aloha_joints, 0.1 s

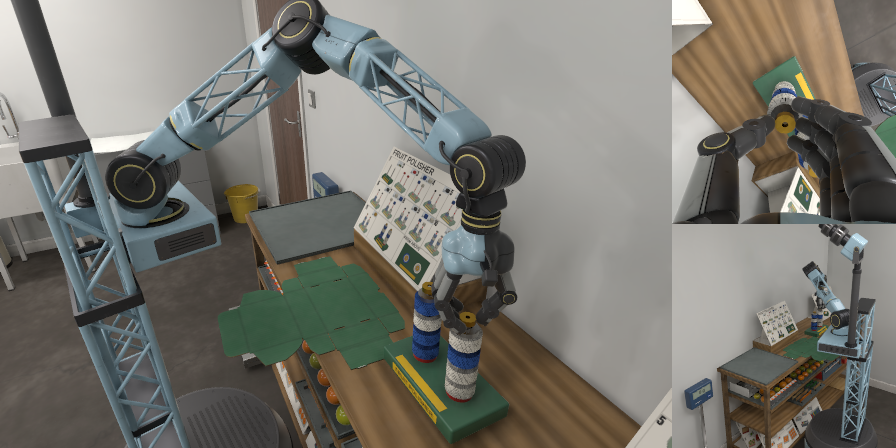R joints 32 52 -49 83 42 64 134, 432 -675 241, 0 0 -100, -74 68 0, 27, tips 0 -24 176, 30 18 177, 0 26 179, -30 16 177. Torso joints 630. Base. Camera -86 -1053 740, 48 75 -45, 83 -56 -5
[0.563, 0.916, -0.853, 1.443, 0.728, 1.117, 2.340, 0.18, 0.000, -0.024, 0.176, 0.030, 0.018, 0.177, 0.000, 0.026, 0.179, -0.030, 0.016, 0.177, 0.630, 0.000, 0.000, 0.000]

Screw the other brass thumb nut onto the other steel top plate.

[0.593, 0.887, -0.791, 1.445, 0.671, 1.092, 2.076, 0.19, 0.000, -0.026, 0.176, 0.030, 0.021, 0.177, 0.000, 0.028, 0.179, -0.030, 0.019, 0.177, 0.630, 0.000, 0.000, 0.000]
